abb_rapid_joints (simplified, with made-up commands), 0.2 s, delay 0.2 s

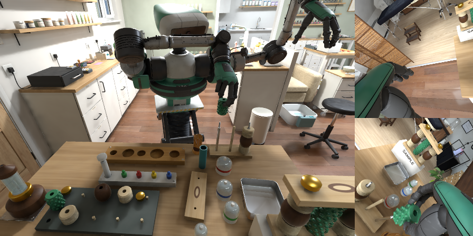R joints 127 5 -88 102 83 -97 89, 394 108 249, 2 -15 -99, 100 7 1, 32, tips 15 23 124, 24 70 125, 6 72 125, -11 42 56, -22 42 51. L joints 161 84 -93 102 88 -116 30, 342 448 431, 0 0 -100, -95 -30 0, 96, tips 15 12 123, 21 -106 124, 4 -106 125, -13 -107 122, -28 -104 102. Torso joints 237. Base. Camera 949 -157 530, -85 13 -51, 17 99 -2
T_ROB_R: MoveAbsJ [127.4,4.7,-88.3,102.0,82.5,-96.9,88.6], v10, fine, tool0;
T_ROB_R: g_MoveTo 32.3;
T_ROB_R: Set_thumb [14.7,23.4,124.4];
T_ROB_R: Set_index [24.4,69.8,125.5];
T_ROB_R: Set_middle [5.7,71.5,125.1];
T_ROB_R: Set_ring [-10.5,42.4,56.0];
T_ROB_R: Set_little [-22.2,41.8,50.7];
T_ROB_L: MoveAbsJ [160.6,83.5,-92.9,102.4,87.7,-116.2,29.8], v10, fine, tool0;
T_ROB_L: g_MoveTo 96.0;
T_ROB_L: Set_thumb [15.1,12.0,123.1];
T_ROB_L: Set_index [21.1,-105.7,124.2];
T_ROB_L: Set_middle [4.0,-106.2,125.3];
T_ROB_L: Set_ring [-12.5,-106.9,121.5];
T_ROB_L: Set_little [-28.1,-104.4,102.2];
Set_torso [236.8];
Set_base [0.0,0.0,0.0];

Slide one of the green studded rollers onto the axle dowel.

T_ROB_R: MoveAbsJ [125.8,2.7,-89.3,102.6,80.8,-95.7,91.2], v50, fine, tool0;
T_ROB_R: g_MoveTo 17.3;
T_ROB_R: Set_thumb [18.0,49.4,116.6];
T_ROB_R: Set_index [21.9,56.6,122.5];
T_ROB_R: Set_middle [5.4,59.0,121.1];
T_ROB_R: Set_ring [-10.3,42.3,56.2];
T_ROB_R: Set_little [-21.9,41.8,50.5];
T_ROB_L: MoveAbsJ [160.6,83.6,-92.9,102.4,87.7,-116.2,29.8], v10, fine, tool0;
Set_base [0.1,0.1,0.0];
